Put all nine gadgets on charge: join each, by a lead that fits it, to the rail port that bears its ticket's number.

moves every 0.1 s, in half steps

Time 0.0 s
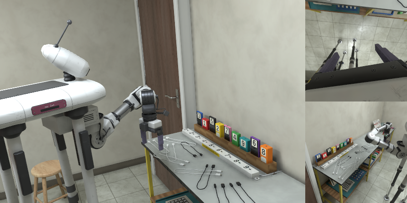C515 R484640586500600500564500423110e471599673

hold
B503502495
B510506482
B521511464
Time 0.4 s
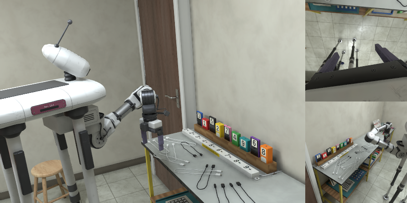C515 R485640585501600501561500421110e473599673

B531516448
B537519437
B540521432
B539520434
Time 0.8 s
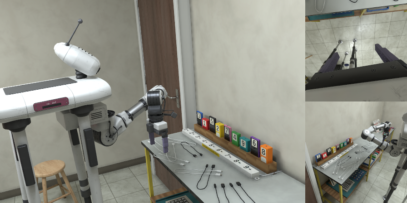C515 R493640579501600500547500411110e494599668

B534518442
B526513455
B516508472
hold
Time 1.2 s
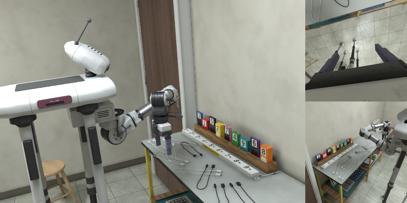C515 R497640575500600500536500407110e511599662

hold
hold
hold
hold
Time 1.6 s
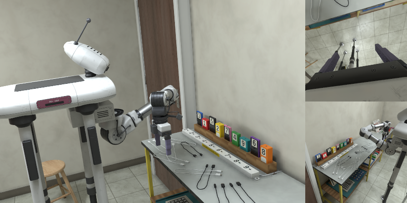C515 R497640575501600500536500407110e511599662

hold
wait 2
R496502499499500504500
R489504494497502510500e499500504
R478506489493504515500e496498507
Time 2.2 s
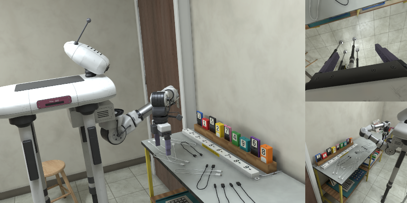C515 R496641574498600499536500407110e511600662

R468506483489504522500e492496510
R459506478484504530500e493502517
R453502470478504537500e491504520
R449496462472502541500e489504522
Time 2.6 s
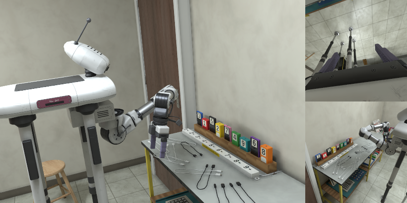C515 R488642570479597489533497406110e509600665

R448484454468498546500e488504525
R452470447462492551500e484504529
R463456438456486553500e481504532
R482444431452476552500e480506536
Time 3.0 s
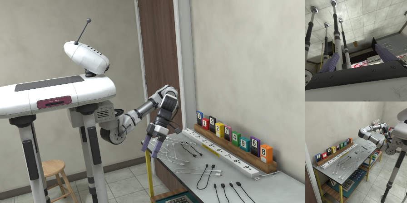C515 R478637559450579465541485410110e506600669

R509434427448466550500e478506535
R541426425447456548500e478508537
R580424429448444544500e473504538
R618430441453432541500e471506537
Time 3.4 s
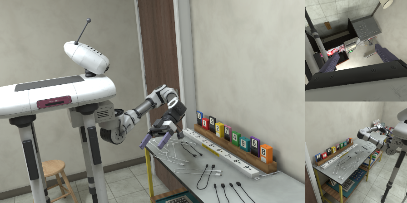C515 R485623544446541427570475434110e502601676

R655446462459422537500e471508539
R685470486468414534500e469508538
R707498517480408529500e467506538
R713530550491406529500e465504535
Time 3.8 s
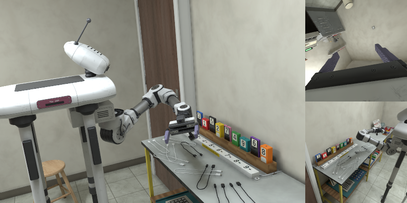C515 R520616541491513401598485489110e496602683

R709560582501406528500e467508536
R691590612514410530500e467504531
R664612635524416531500e467506529
R633626653529422535500e468504527
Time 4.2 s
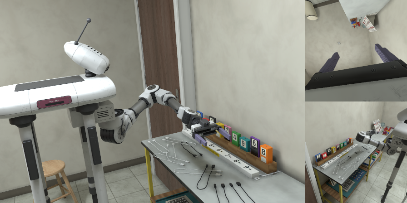C515 R558632561546523414588502548110e489603690

R595636661534430536500e469504526
R561634663536438539500e470502522
R530628655536448539500e472502520
R504616642534456538500e475500517
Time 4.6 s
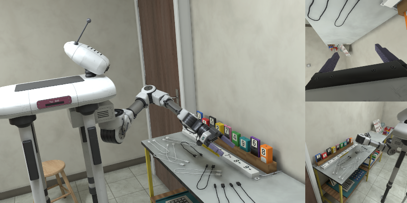C515 R572658593566555449558506581110e483604694

R485602623530466537500e479500514
R474584605524472535500e482498511
R472568586522478530500e487498508
R473550565517486525500e490498505
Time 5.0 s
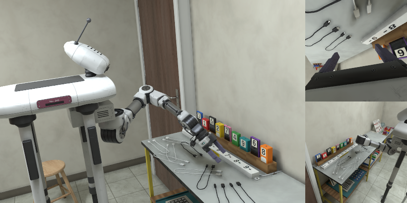C515 R568676615558577474539502592110e479604697

R478534543512490516500e492500504
R486518525506494508500
hold
R499502502501500503500
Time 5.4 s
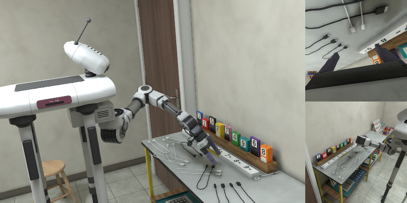C515 R564680621553582480535500594110e477604698

hold
hold
R501498498499500497460
R501488498496500492460
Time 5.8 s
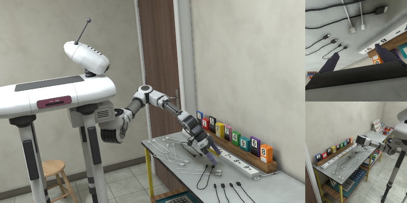C515 R564680621553582480535500594110e478604698

R500484500494500486460
R500518500495500484500
R500564500495500484460
R500588500495500490460
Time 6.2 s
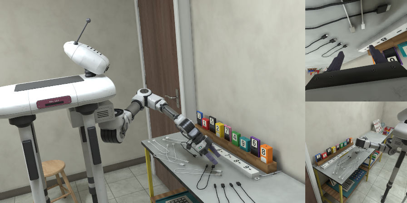C515 R564684621561576478535500594071e475612701

R500582500497500495463
R500558500
R500538500
R499518502
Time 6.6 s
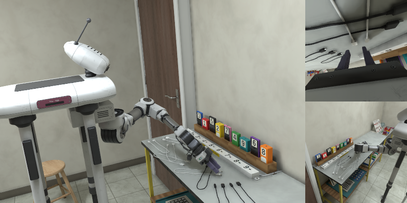C515 R565697621563574477535500594033e477624703

hold
hold
R500502500
R498506499
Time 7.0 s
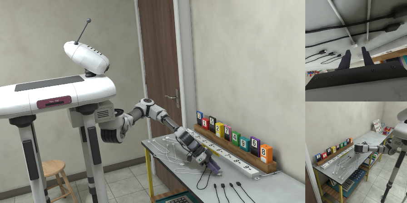C515 R565698621563574477535500594034e477625703

R496508501
R494510500
R496512501
R498512499
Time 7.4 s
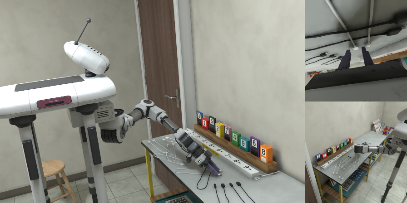C515 R564700621563574477535500594034e476627703

R500512500
R500512500
R500512500
R500512500
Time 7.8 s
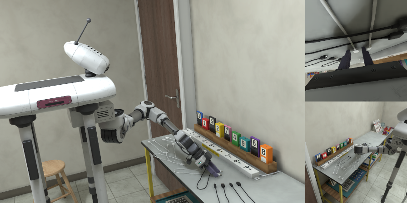C515 R564702621563574477535500594034e476629703

R498514499
R500500500
hold
hold
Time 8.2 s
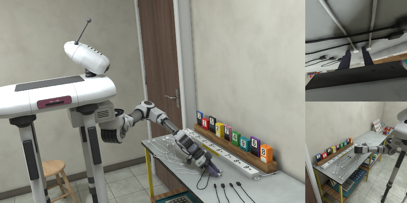C515 R564702621563574477535500594034e476629703

hold
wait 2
R500500500500500500467
hold
hold
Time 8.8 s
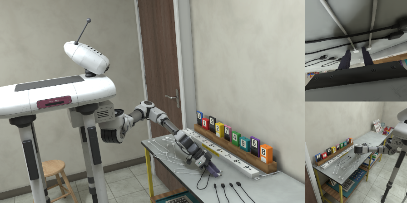C515 R564702621563574477535500594030e476629703

hold
hold
hold
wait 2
R500480500
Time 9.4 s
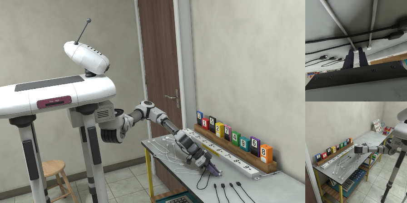C515 R564702621563574477535500594016e476629703

R501456498501498503500
R510430495504484508500
R521418488503468516500
R532424479503452524500
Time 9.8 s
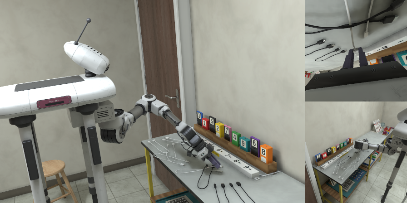C515 R566688620560579487521501598016e480618700

R538442474503440528500
R540456473503436530500
R540462473498434531500
R540464475494434532500
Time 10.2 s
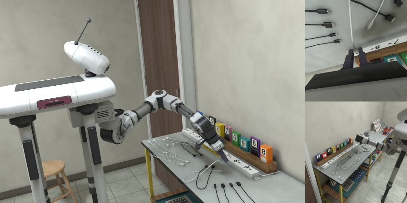C515 R574679615542590510476500597016e498610684

R538466474490436530500e564488418
R538468472486436529500
R538470472483436526500
R538472474481436525500
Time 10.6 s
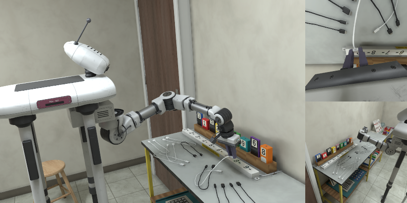C515 R582672610517598514436500577016e510609669

R540472475478436522500e537510438
R540472473477434520500
R542472474474434515500
R540474475473436512500
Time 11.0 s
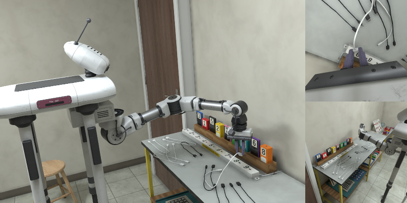C515 R590667604500600501408500540016e517612657

R542474476470436509500e516512471
R542474474468436507500e508508482
R543472472468434502500e507510492
R540474473468434500500e501508504
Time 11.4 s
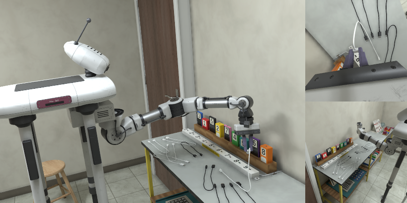C515 R599661599501598479400500495016e519615653

R542474474470436496500e493506517
R542472474469436492500e489502528
R542472474470436488500e487500534
R544470474471434484500e484494535
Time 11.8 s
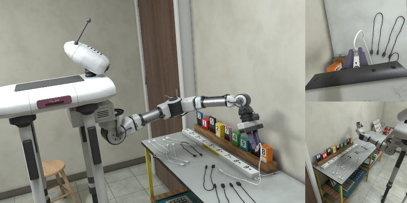C515 R607656593520591463412500452016e518615657

R544470474472434483500e483488532
R544470474475434479500
R543470476478436476500
R542470476481436475500
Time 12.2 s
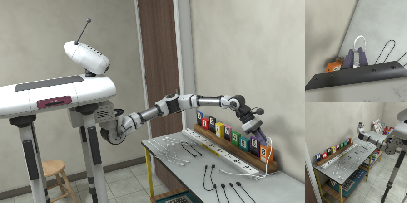C515 R616650588550579465442501418016e515612661

R537476485483436474500e489448490
R518490516487438475500e486458504
R495504555492442480500e477480531
R470522600495454488500e466494560
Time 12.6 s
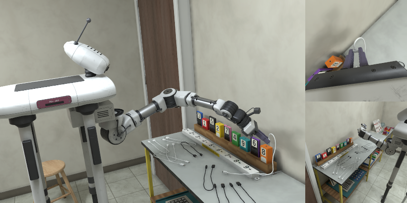C515 R618649594572568486480500402016e512604663

R454536624499466496500e449494578
R443544637500472500500e438494587
R441544636499474502500e436498582
R441546636499474502500e430502578
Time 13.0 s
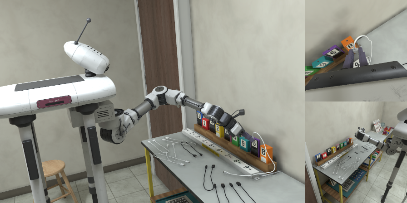C515 R607657621574567500500500400016e500603679

R440548638499474502500e428506573
R440546638500474500500e428510567
R441544636500474500500e425510562
R441546636502474501500e425514558
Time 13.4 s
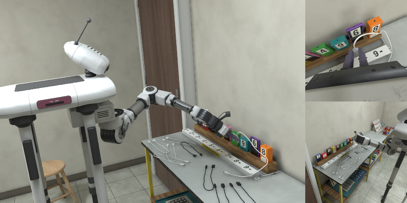C515 R594667648573567513518500402016e485605693

R441550636501476503500e426518552
R442552633499476502500e428520546
R446558621500478500500e435528540
R463568583500484500500e459540529
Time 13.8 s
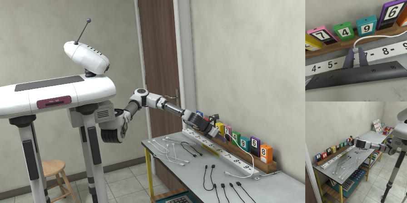C515 R583677674570567525533500406016e470609703

R479574544500490500500e486546517
R493562515e504542508
R499540504
R500520500
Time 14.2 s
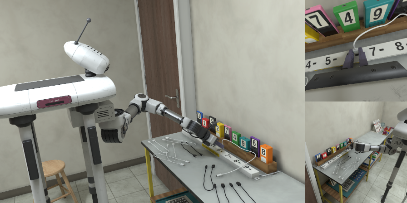C515 R581688677570567526536500407016e469617706

hold
hold
hold
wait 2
R496500501501500504500
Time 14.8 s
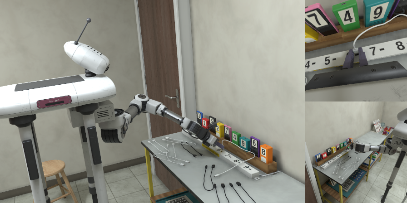C515 R581689677569567526536500407016e469618706

R491502501500498506500
R491506501500498506500
R496508501
R500508500
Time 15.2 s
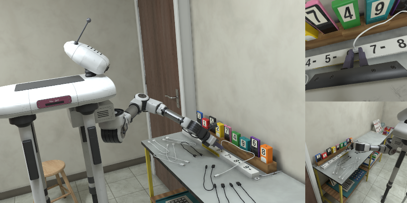C515 R580690677567569527536501407016e469617705

R500508500
R500510500
R499514502
R500518500
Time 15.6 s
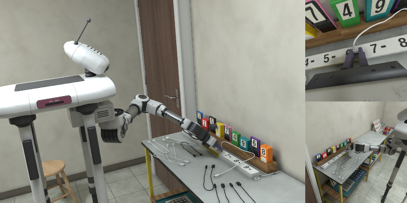C515 R580692677567569527536501407016e470619705

R500524500
R500530500
R500536500
R499532502e504510499
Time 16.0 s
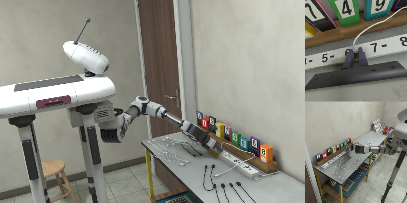C515 R580693677568567528537501407016e470622706

R499528502
R499514502
R500500500
R500496500
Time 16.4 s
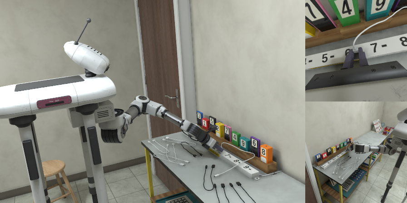C515 R580693677567569527536501407016e469621706

hold
hold
R500496500500500500514
hold
hold
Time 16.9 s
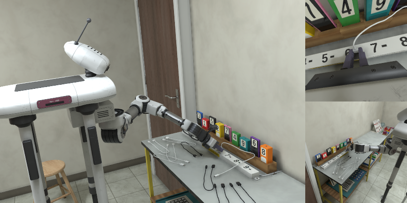C515 R580693677566570527536501407016e470620705

R500496500501500498500
hold
hold
R498500499
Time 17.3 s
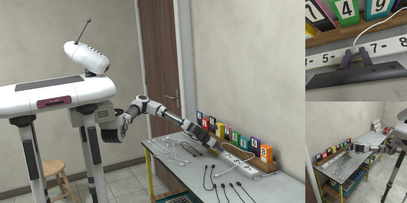C515 R580692677567569527536501407030e470620706

R489490496
R475474492498500499500e480476504
R454452481497500501500e467454504
R437434467496500507500e463432498
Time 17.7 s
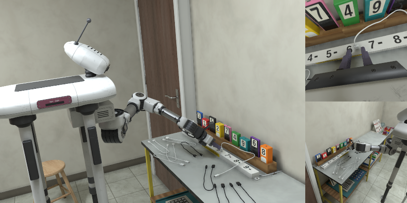C515 R573686674567570526536500407030e466615706

R438436444490498524500e485426487
R451450425484496543500e519450479
R469470414477496558500e553476473
R479484415473498563500e572488465
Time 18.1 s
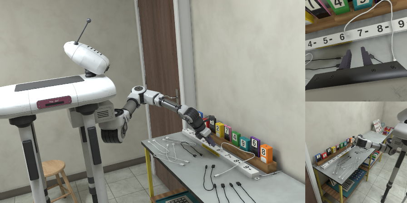C515 R564677660542589518539501408030e468605703

R487492416473498563500
R492496415474498561500
R495500418474496561500
R496502421472496560500
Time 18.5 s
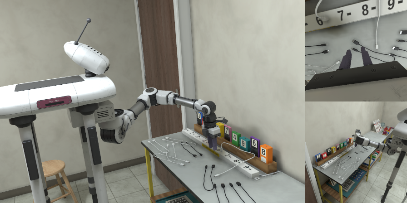C515 R563676644501600501541501409030e485607694

R497506423472496560500e589540439
R497510423472498560500
R497514423475498559500
R497524425473496558500
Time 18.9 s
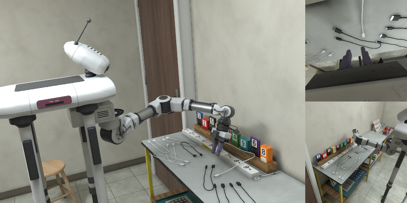C515 R562678629461590482542500409030e503617681

R496544434476496553500
R497566444479496544500
R498578466488498525500e532564452
R500576487
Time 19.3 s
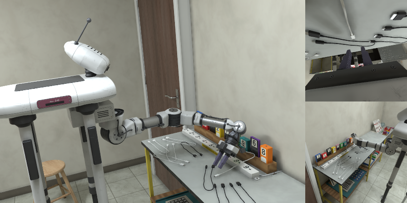C515 R562691619439574470544500410030e514633668

R500556500500500500500
R499538502
R500516500
hold
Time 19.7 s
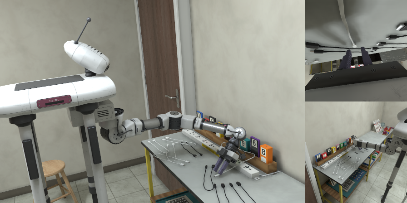C515 R562697619440574470544500410030e514638666

hold
hold
hold
R500500500500500500490
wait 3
